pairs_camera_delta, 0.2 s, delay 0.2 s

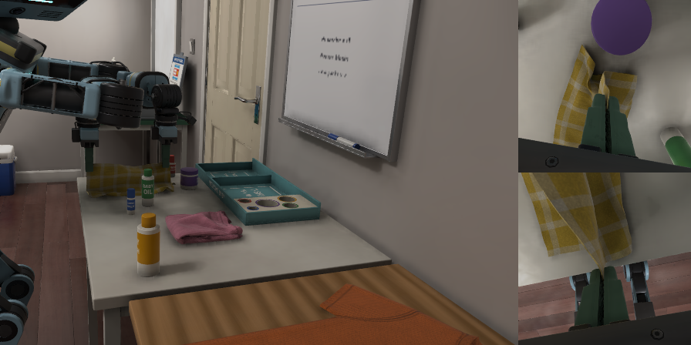R -493 -15 1384, -8 96 27, 37 28 -88, 2. L -290 -29 1479, -7 96 26, 37 26 -89, 2. Base. Camera 1248, 7 -96 -26

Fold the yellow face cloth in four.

R: position x=+9 y=-8 z=-21 rotation rx=-0.1 ry=+0.0 rz=+0.1 grip=+3 | L: position x=+11 y=-8 z=-23 rotation rx=+0.0 ry=+0.0 rz=-0.1 grip=+3 | base forward=+0 left=+0 turn_left=+0.0
